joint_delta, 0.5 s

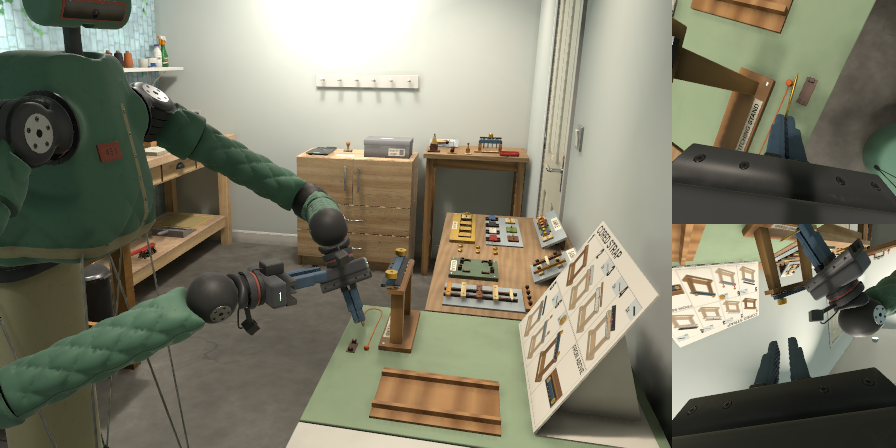R joints 4 44 -15 127 -108 21 156, 687 -206 199, 71 71 1, -71 71 0, 14. L joints 54 29 -71 110 -138 78 -9, 739 -49 48, 39 -25 -88, -92 -18 -36, 2. Torso joints 761. Base. Camera 960 -1217 597, -22 94 -27, 97 23 1

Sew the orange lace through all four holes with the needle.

R540415469480400548541500 L341589624543434167587498 B500500500
